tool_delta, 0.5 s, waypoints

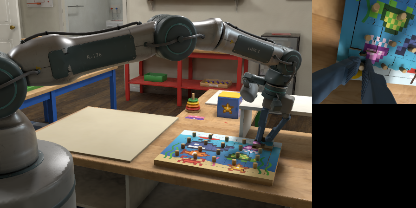R 327 413 1075, -15 99 7, -89 -17 43, 9. Base. Camera 461, 0 27 96, 100 0 0

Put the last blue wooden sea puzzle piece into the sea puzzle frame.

R499500506500500500491 B500500500
